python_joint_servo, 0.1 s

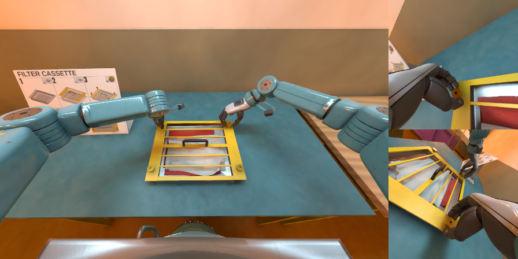R joints 82 36 -87 66 115 -60 -63, 562 -171 61, 0 0 -100, 14 99 0, 29, tips 15 25 124, 24 69 126, 7 69 125. L joints 80 28 -89 93 40 -92 103, 559 166 61, 0 0 -100, -81 -59 1, 29, tips 15 -25 125, 24 -68 126, 6 -68 125. Torso joints 329. Base. Head 0 50. Camera 138 0 520, 64 0 -77, 0 -100 0
right.servo_j([1.433, 0.623, -1.519, 1.156, 1.999, -1.041, -1.091])
right.gripper.move(0.029)
right.move_thumb(0.015, 0.025, 0.124)
right.move_index(0.024, 0.069, 0.126)
right.move_middle(0.007, 0.069, 0.125)
left.servo_j([1.401, 0.496, -1.555, 1.631, 0.692, -1.607, 1.794])
left.gripper.move(0.029)
left.move_thumb(0.015, -0.025, 0.125)
left.move_index(0.024, -0.068, 0.126)
left.move_middle(0.006, -0.068, 0.125)
torso.move(0.329)
base.move(0.000, 0.000, 0.000)
head.move(0.000, 0.872)

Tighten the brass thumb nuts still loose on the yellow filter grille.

right.servo_j([1.434, 0.454, -1.466, 0.844, 2.065, -1.353, -1.528])
right.move_middle(0.007, 0.070, 0.125)
left.servo_j([1.374, 0.361, -1.498, 1.456, 0.723, -1.818, 2.033])
left.move_thumb(0.015, -0.024, 0.124)
head.move(-0.002, 0.872)
